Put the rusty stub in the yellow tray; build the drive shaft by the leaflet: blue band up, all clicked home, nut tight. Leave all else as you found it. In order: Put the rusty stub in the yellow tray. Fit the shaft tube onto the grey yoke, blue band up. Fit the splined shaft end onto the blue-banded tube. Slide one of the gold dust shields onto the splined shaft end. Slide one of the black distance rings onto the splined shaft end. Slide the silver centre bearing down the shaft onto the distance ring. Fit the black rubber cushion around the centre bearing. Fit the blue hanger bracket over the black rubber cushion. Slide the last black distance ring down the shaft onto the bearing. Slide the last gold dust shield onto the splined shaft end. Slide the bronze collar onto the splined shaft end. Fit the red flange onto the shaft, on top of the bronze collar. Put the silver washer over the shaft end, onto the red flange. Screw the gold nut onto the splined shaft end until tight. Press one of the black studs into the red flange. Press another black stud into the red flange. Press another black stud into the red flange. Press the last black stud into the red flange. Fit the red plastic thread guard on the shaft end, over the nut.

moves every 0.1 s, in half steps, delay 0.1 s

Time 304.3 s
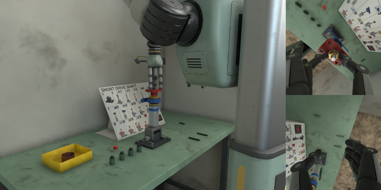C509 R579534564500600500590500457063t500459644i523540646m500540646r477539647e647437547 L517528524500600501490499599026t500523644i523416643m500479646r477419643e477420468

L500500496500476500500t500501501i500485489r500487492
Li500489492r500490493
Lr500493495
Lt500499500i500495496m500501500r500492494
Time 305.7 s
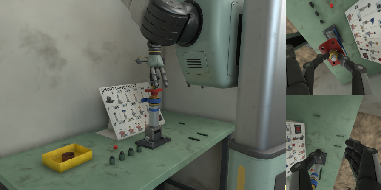C509 R579533564500600500590500457063t500459644i523540646m500540646r477539647e647437547 L517529524500600500475499597016t500518644i523402633m500484646r477402633e476422469

L500496496502570500500i500506505r500506505e516482497
L498496496502574500500i500507505r500507505
L496498496500552500500m500542473r500507504
L492498495500524500500m500542472r500507504
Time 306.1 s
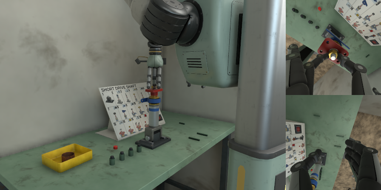C509 R579533564500600500590500457063t500459644i523540646m500540646r477539647e647437547 L518528524500600501518499598016t500517644i523408638m500484646r477408638e478419468

Lt500472485i500503502m500542472r500507504
L486498501t500474486i500504502r500507504
Lt500476489r500507503
Lt500483492i500501500m500535479r500502501
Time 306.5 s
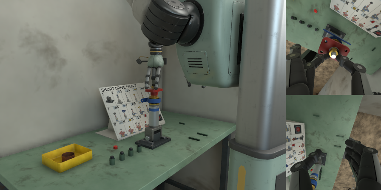C509 R580533564500600500590500457063t500459644i523540646m500540646r477539647e646437547 L519528523501600500530500595012t500515643i523414641m500485646r477417643e479419468

Lt500501503i500494496m500511497r500493496
Lt500532508i500487491m500475506r500484490
Lt500556503i500487491m500453505r500481487
Li500488491m500451502r500485489
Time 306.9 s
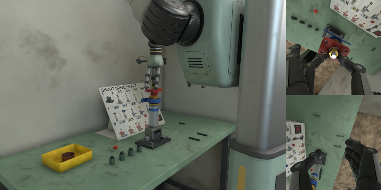C509 R579533564500600500590500457063t500459644i523540646m500540646r477539647e646437547 L517528524500600500529500596029t500525649i523407637m500478650r477410639e478418467

Lt500540495i500493494m500466497
Lt500521493m500474493r500495496
Lt500511495m500485495r500498498
Lt500505497m500493497
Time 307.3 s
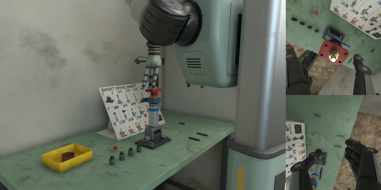C509 R579534564500600500590500457063t500459644i523540646m500540646r477539647e646437547 L517529524500600500529500596117t500570648i523399631m500435649r477398630e478418468

L498492496t500499499m500503499
L498486496t500494499m500508500
L498474498t500491500m500510500
L500464498t500490500m500510500
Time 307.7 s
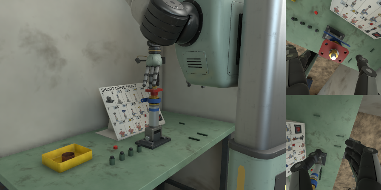C509 R579533564500600500590500457063t500459644i523540646m500540646r477539647e647437547 L517527524500600501529499596121t500571645i523401633m500432647r477398629e478418467

L497460492500498500500t500490500m500511500
L493464483500494500500m500511500
L484474471500490500500t500494500m500511500
L475480458500488500500t500494500m500511500e477484464
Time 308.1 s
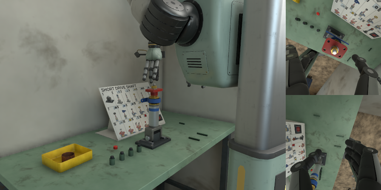C509 R579533564500600500590500457063t500459644i523540646m500540646r477539647e647437547 L516519522500600501527499596098t500560646i523401633m500445647r477398629e478414463

L468486446500486500500t500493499m500512495
L464492437500484500500t500492499m500512491
L463498435500484500500t500492499m500511487
L464504437500484500500t500491499m500510488
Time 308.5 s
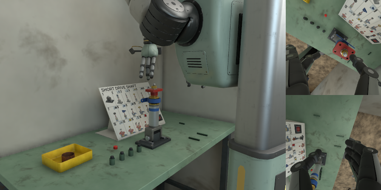C509 R579533564500600500590500457063t500459644i523540646m500540646r477539647e647437547 L509517510500600501515499599073t500552645i523401633m500462641r477398629e468411450

L468516444500484500500t500491495m500510492
L472528450498484500500t500490492m500504496
L477542458498484502500t500490489m500503498e477516490
L483552465500484502500t500490487m500502499e482522503
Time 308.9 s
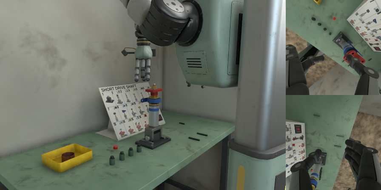C509 R579533564500600500590500457063t500459644i523540646m500540646r477539647e647437547 L503520500500600501504499600054t500543642i523401633m500471631r477398629e462413445

L488560475500484500500t500490491e481530517
L491566483500484500500t500493497
L495568490500484500500t500498504i500498498m500510497r500501502
L498570494500484500500t500505503i500496496m500501500r500500501
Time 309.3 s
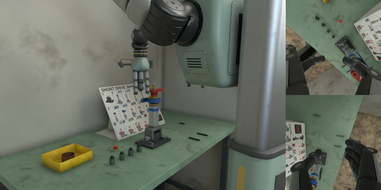C509 R579533564500600500590500457063t500459644i523540646m500540646r477539647e647437547 L499533495499600501492499600040t500531629i523401633m500473630r477398629e457419448

L500572496500482500500t500501499
L502570496500482500500t500499497
L500568496500484500500t500497497m500498501e482568533
L500570498502484500500r500499499e482572531
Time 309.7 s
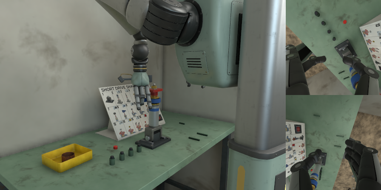C509 R579533564500600500590500457063t500459644i523540646m500540646r477539647e647437547 L499549495499600500479500598040t500532631i523402633m500475630r477398630e455430456

L500570498502482500500t500497499e488566527
L500570496500482500500i500498498e484578523
L500568498500484500500r500498498e475594512
L500568498502484500500e477590506
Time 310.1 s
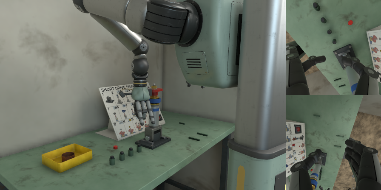C509 R579533564500600500590500457063t500459644i523540646m500540646r477539647e647437547 L499565495499600500466500594038t500529629i523402633m500474630r477399631e452446462

L500560496502486500500i500495495e493566510
L500546498500488500500e497544508
L500532498500492500500e498534504
L500522496502494500500e494528498
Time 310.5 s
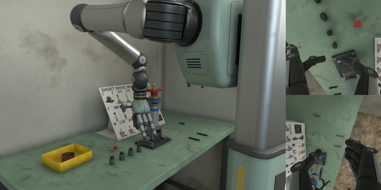C509 R579533564500600500590500457063t500459644i523540646m500540646r477539647e647437547 L499578495500600500456500590037t500528629i523403634m500474630r477399631e449461464

L500510498e494518496
hold
hold
hold
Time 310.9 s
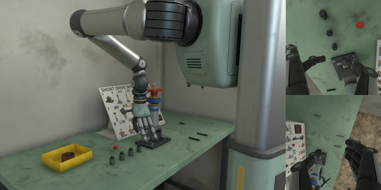C509 R579534564500600500590500457063t500459644i523540646m500540646r477539647e647437547 L499581495500600500454499589037t500528629i523402634m500474630r477399631e448465464

L498516498m500501500r500498498
L496532498t500496500m500504500
Re496498502 L496546500t500495500m500505500e498552500
L496552502500500500500m500505500r500498498e496560496
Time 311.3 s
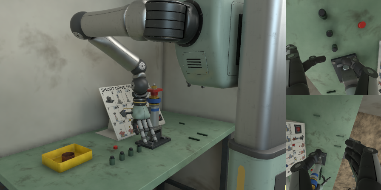C509 R579533564500600500590500457063t500459644i523540646m500540646r477539647e647437547 L499585495500600500454500589035t500528629i523402634m500475630r477399631e448468464

L496544498t500496500e500544498
L498528498
L500512496t500501499m500502499r500498498
Lt500499498i500497498m500505498r500500499
